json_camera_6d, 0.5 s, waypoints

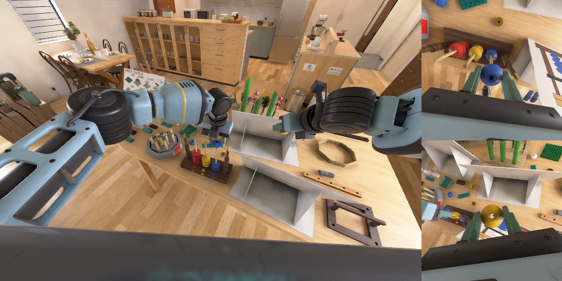R 246 -45 478, -6 5 100, 100 -7 7, 43. L 28 10 620, 2 67 74, 93 27 -27, 42. Base. Head 3 45. Camera 671, 0 -70 -71
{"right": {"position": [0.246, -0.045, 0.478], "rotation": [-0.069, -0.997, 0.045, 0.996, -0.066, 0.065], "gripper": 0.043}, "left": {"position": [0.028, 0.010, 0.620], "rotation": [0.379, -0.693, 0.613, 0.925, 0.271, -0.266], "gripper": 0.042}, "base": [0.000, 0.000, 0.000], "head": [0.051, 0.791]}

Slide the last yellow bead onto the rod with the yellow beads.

{"right": {"position": [0.245, -0.045, 0.477], "rotation": [-0.070, -0.997, 0.043, 0.996, -0.068, 0.064], "gripper": 0.033}, "left": {"position": [0.026, 0.060, 0.668], "rotation": [0.380, -0.697, 0.608, 0.925, 0.271, -0.268], "gripper": 0.052}, "base": [0.000, 0.000, 0.000], "head": [0.052, 0.788]}
